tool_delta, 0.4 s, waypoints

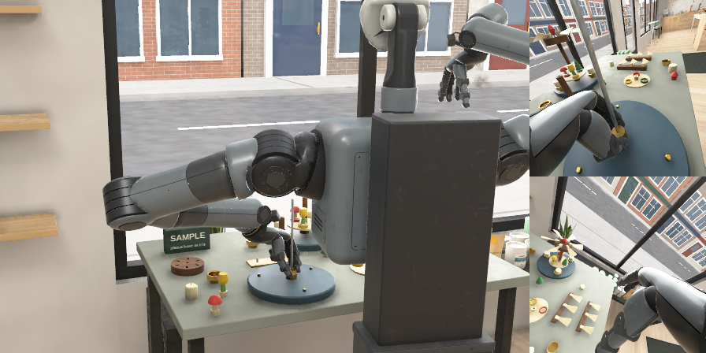R 484 216 1698, 0 100 0, -17 0 99, 96, tips 17 -13 122, 29 106 123, 6 107 125, -18 107 121. L 71 623 1563, 38 91 -18, -44 1 -90, 17, tips 16 -27 123, 25 -60 125, 6 -62 125, -13 -41 59. Base. Camera 670, 0 24 97, 100 -1 0

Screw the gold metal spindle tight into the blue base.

R500499499t500500500 L498501499469501568486t505465485i498520492m500521489r500499499 B500500500
